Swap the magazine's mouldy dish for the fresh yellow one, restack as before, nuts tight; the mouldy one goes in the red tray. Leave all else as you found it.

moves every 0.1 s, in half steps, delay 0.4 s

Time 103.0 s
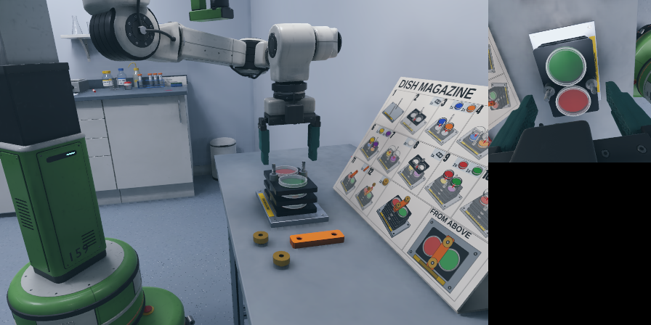C519 R523561417500600500401500484094e507508498

R500528500500500500483
R500516500
hold
R500500500
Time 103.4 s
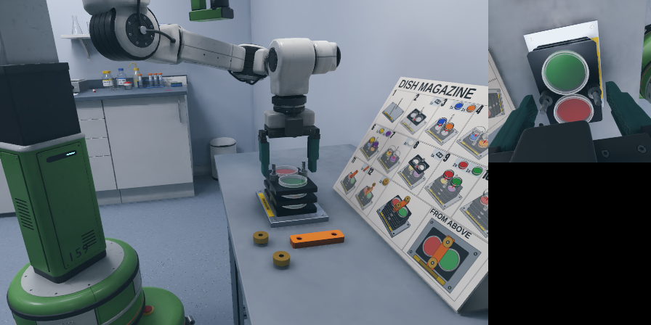C519 R523569417500600500401500484094e506513498

R500500500
hold
hold
hold
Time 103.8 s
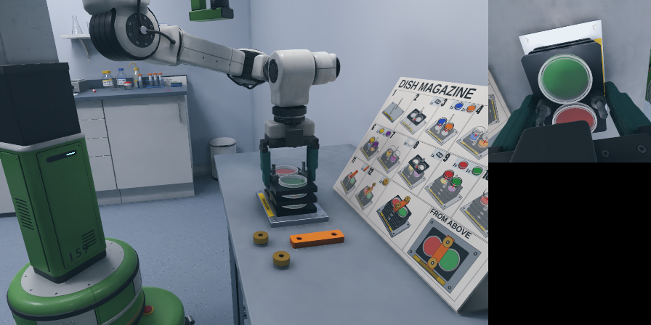C519 R523573417500600500401500484086e505515498

hold
R500476500
R500446500
R500412500e514446502
R501388501e514448499
R506374508e511462497
R514374518500500500500e507486498
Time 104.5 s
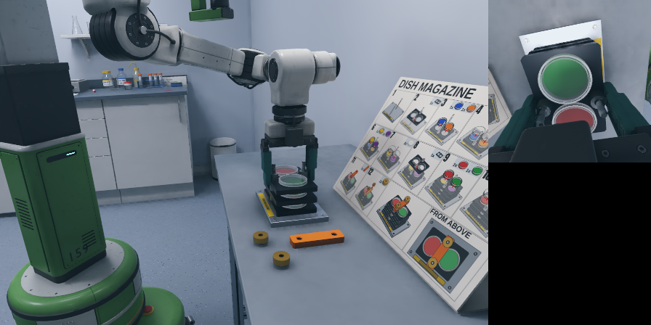C519 R523571417500600500401500484086e505514498

R526384537e501494499
R538396554e496494504
R547426564e485492519
R533466544
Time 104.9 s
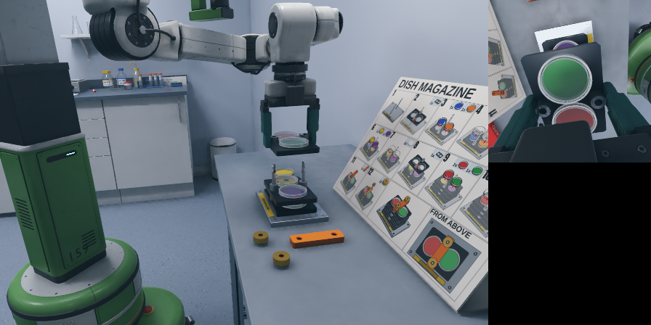C519 R524549418500600500401500484086e508505497

R514492518
R501498501
hold
hold
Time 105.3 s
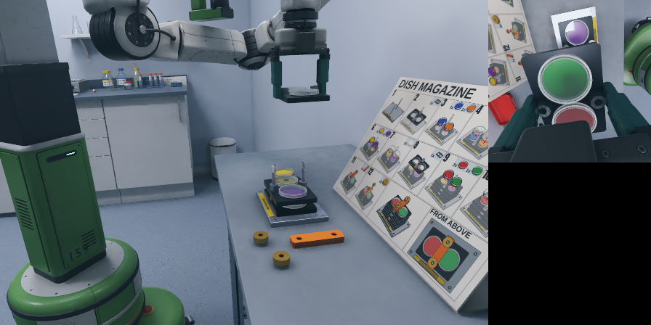C519 R531527428500600500401500485086e506503499

R499514516
R499530534e465506533
R500552554e439488558
R504568566e426472563
R516582571e426464560
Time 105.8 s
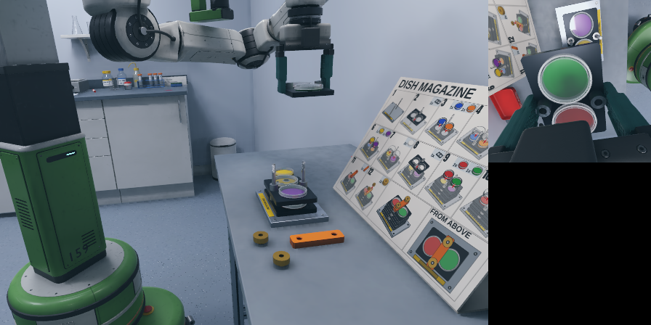C519 R533526431500600500401500484086e506503500

R526586570e441486541
R535590565e460524523
R544590556e475542510
R552596547e490550499
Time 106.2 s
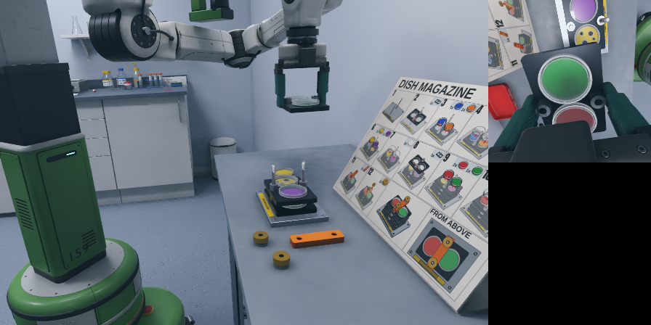C519 R533537441500600500401500484086e494501510

R558592540e502544491
R561590531e515548481
R559584521e520550475
R542568511e516544477
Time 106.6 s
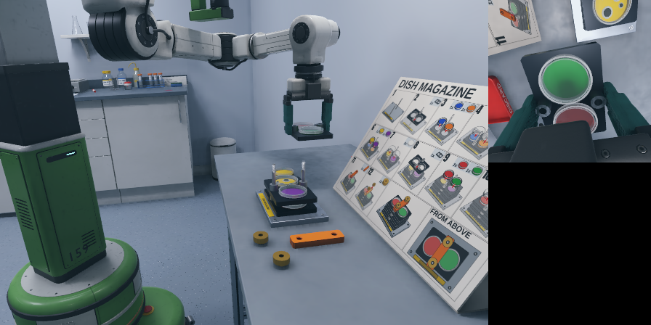C519 R541557455499600500401499484086e485504516

R524550503e509530484
R511526500
hold
hold
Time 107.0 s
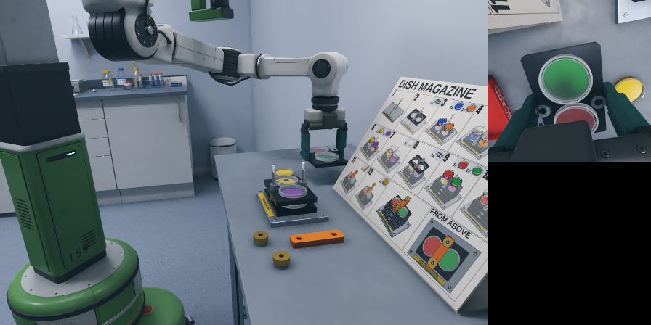C519 R553577462499600500401499484086e487514512

hold
R500498500
hold
R500506500
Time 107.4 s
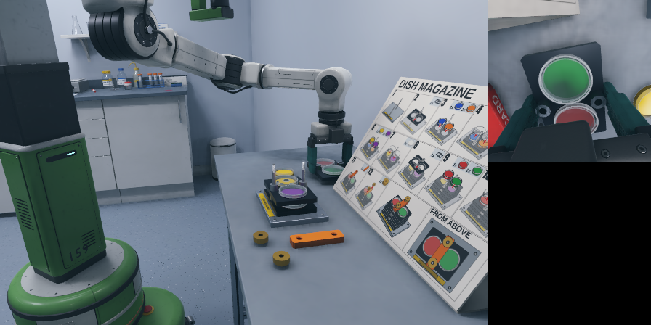C519 R556584463500600500401500484086e489519510

R500514500
R500514500
R500510500500500500514
hold
R499502499
hold
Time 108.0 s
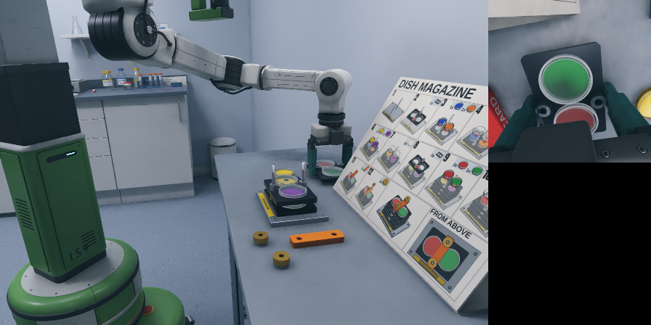C519 R556586463500600500401500484086e489520509

hold
hold
hold
hold
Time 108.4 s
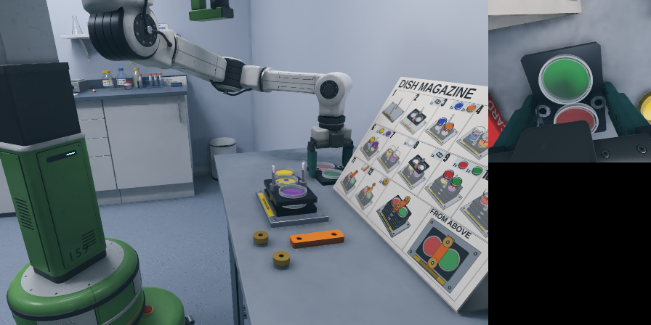C519 R556587463500600500401500484091e489520509

R500478500
R499452499
R494426492
R482410481500500500480e506452511
R463412461
R445428442
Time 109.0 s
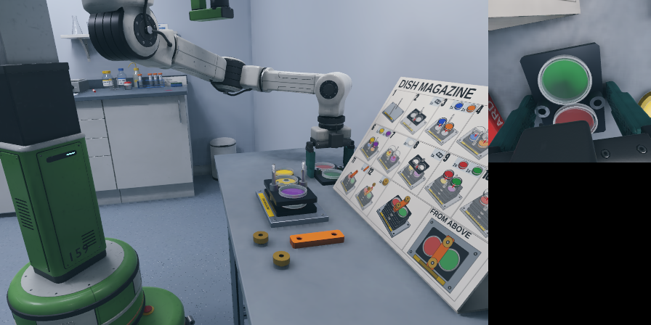C519 R556586463500600500401500484094e489520509

R434450426
R426470418e514492494
R423488413
R423500413
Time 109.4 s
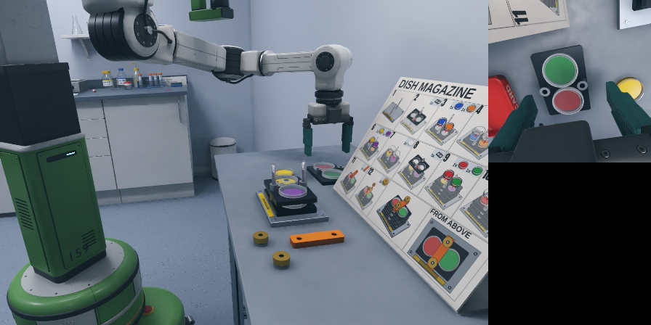C519 R552569458500600500401500484094e489511512

R429512421
R438518432
R454520450
R470518467
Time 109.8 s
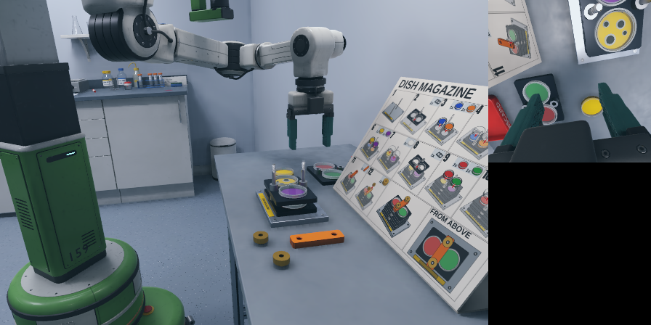C519 R537561441501600500401501484074e492509510

R485510484
hold
hold
hold
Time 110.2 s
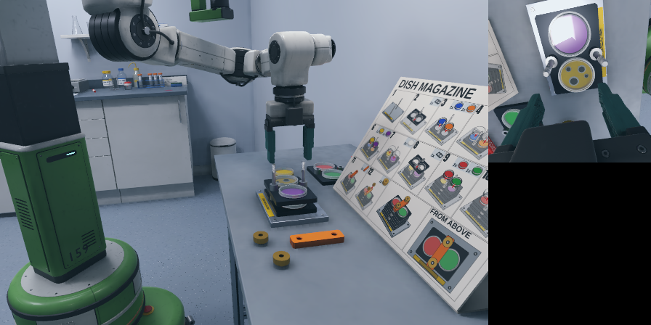C519 R524564427500600500401500484074e498515504

R499512501e496498504
R499522501
R500530500
R500534500
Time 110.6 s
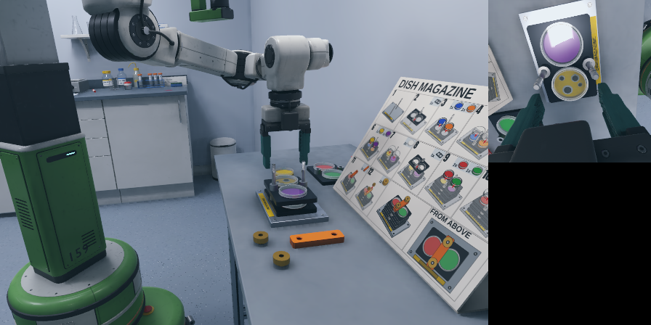C519 R522566425500600500401500484074e499516503

R500530500
R500522500500500500481
R500512500
R500504500
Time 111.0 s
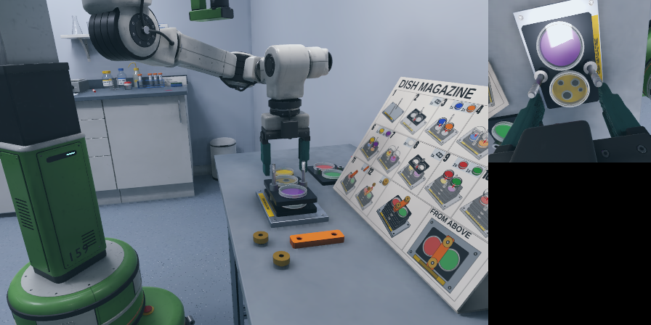C519 R522571425500600500401500484074e498517503

hold
R500500500
hold
hold
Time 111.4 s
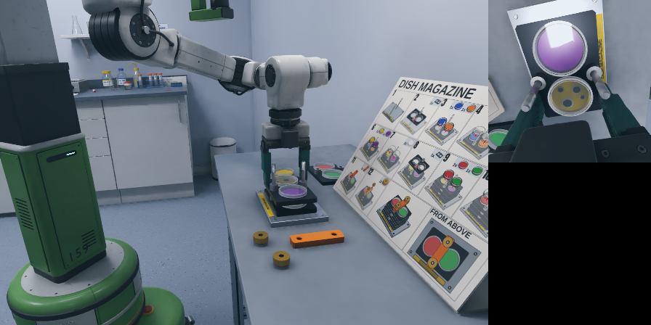C519 R522575425500600500401500484071e497520503

R500500500500500500496
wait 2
R499476501
R499448501
R500418500
R500402494e527430497
R503410476e540430483
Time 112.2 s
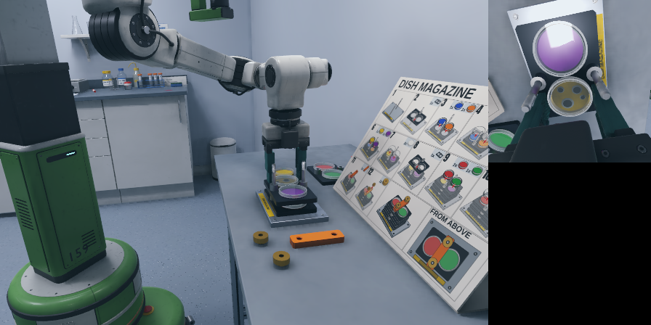C519 R522575425500600500401500484058e497520503

R509434454e551464460
R515466421e569482428
R521492394e579482407
R523516383
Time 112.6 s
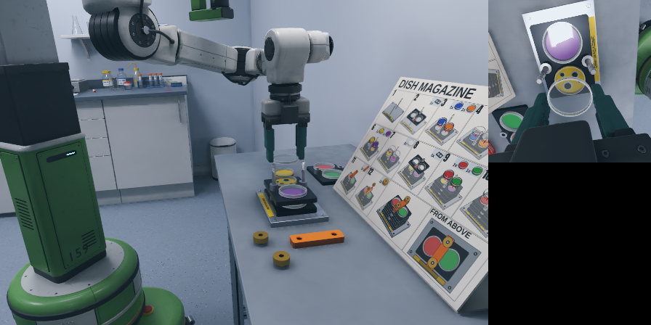C519 R522560425500600500401500484058e500511503

R522532382e565498391
R522546384e553502392
R522552387
R521562392
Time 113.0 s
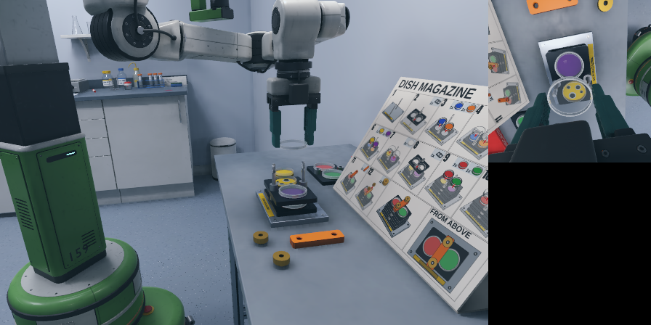C519 R525551409499600500401500484058e514504489

R520570399
R517578407
R516582420
R510576447
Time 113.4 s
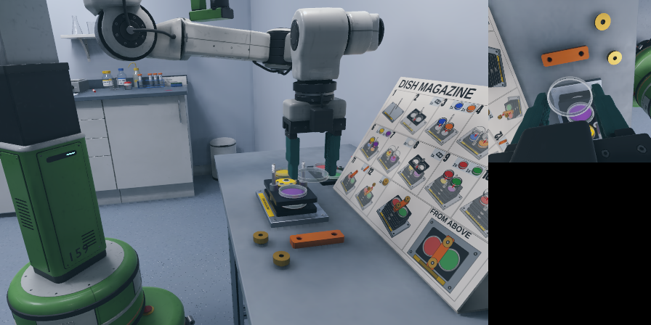C519 R530559384499600501401499484058e527505466

R506562476
R503536494
hold
hold
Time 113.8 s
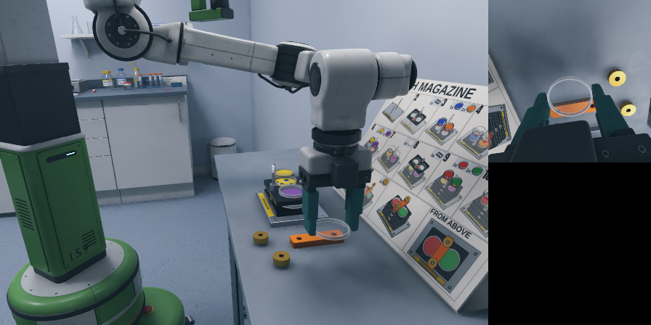C519 R534575364499600501401499484058e529514446

R500500500
R500502500
R500508500
R500514500
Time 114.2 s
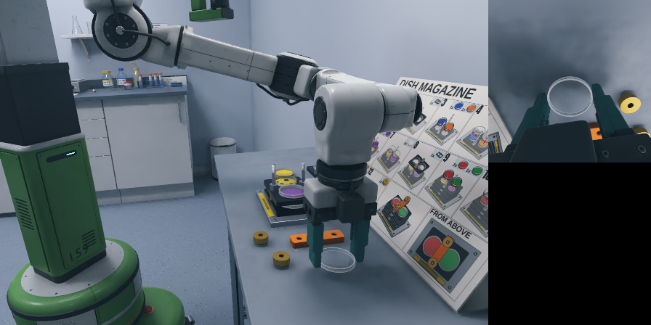C519 R535584360500600500401500484058e528519443

R500514500
R500510500500500500516
R500506500
hold
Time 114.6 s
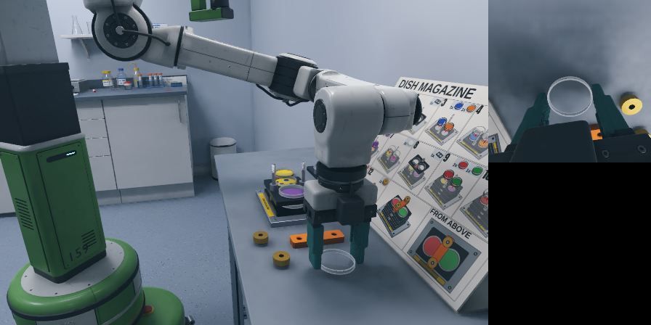C519 R535585360500600500401500484058e528519443

hold
hold
hold
hold
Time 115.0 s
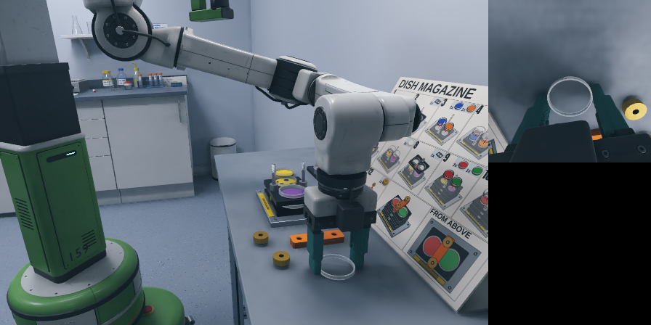C519 R535587360500600500401500484058e528521442

hold
R497480506
R496456516
R493432537
R488420560500500500494
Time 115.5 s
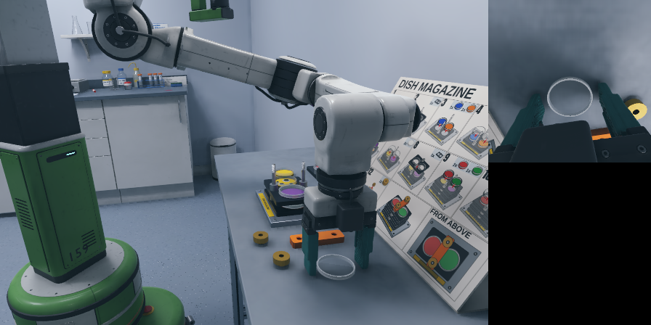C519 R535587360500600500401500484074e528521442

R485414573
R484414580e494452578
R484414586501500501504e488452581
R483418590e480458587
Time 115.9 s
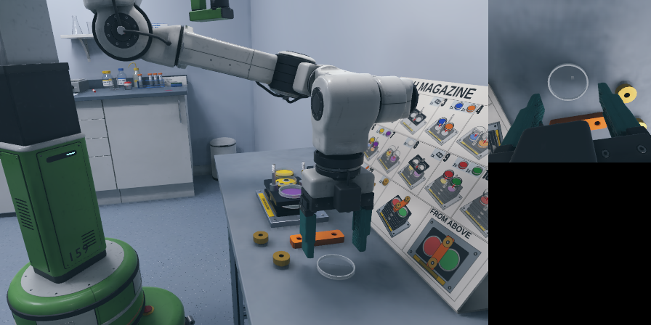C519 R534579364500600500401500484074e529517447

R481424591e473466586
R480428596e465480582
R479436600e456502587
R479448603e447504590
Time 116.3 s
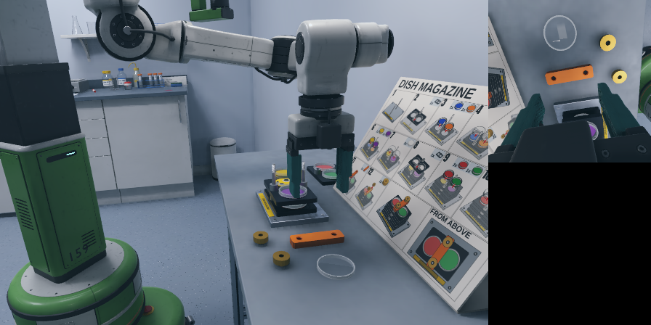C519 R531561381500600500401500484069e527508464

R479472603
R480500596e434506584
R485538573e438504571
R491570549e449506553
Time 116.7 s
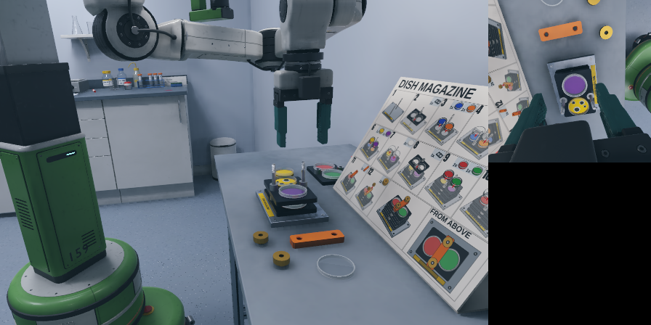C519 R527545402500600500401500484068e519504482

R495588526e466502534
R498590511e479514516
R499572504e488524508
R500550500
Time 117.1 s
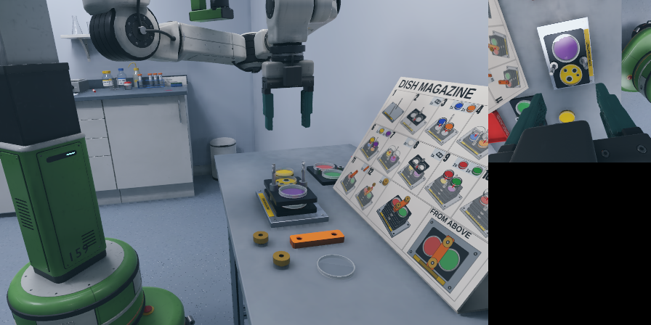C519 R522545421500600500401500484068e506505500

R500524500
R500506500
hold
hold
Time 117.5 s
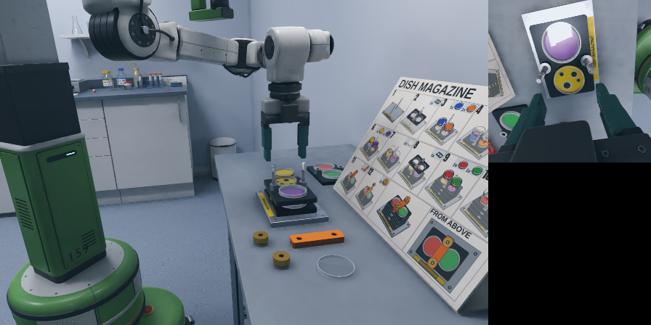C519 R522563425499600500401500485068e500508504

R500510500
R500522500
R500530500
R500532500
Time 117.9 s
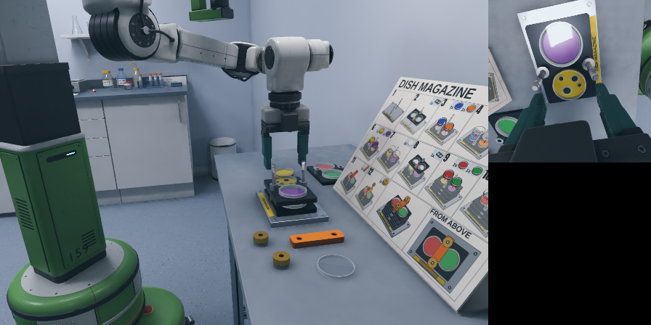C519 R522566425500600500401500484068e500510504

R500530500
R499522499499500499481
R500512500
R500506500500500500500
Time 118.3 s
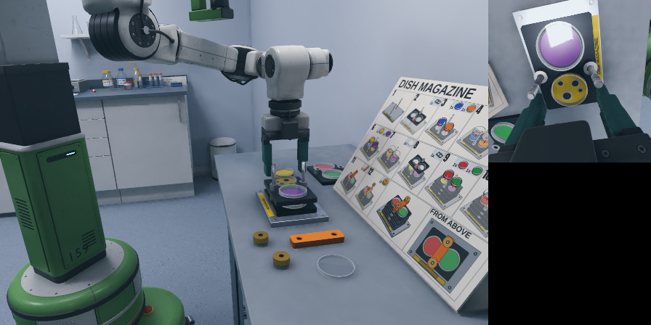C519 R522571425500600500401500484068e499512504

hold
hold
hold
hold
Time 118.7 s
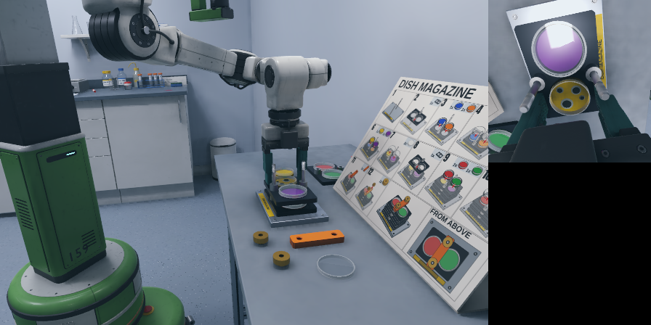C519 R522576425500600500401500484060e498515504

R500498500500500500496
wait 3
R500482500
R502464504500498500500
R512462525500486500500
R529472548500472500500
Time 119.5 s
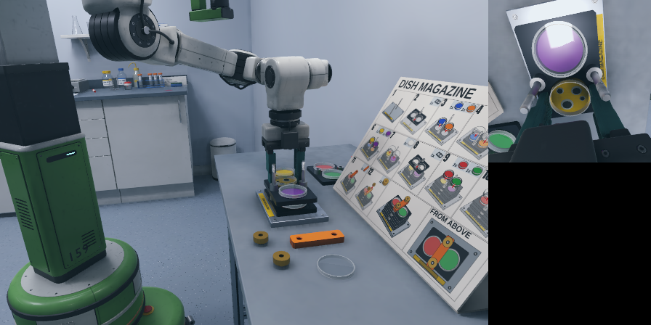C519 R522576425500600500401500484052e498516504

R551482571500454500500e463484531
R569488585500442500500e460488531
R580494590500438500500e467494524
R584500585501436499500e482496514
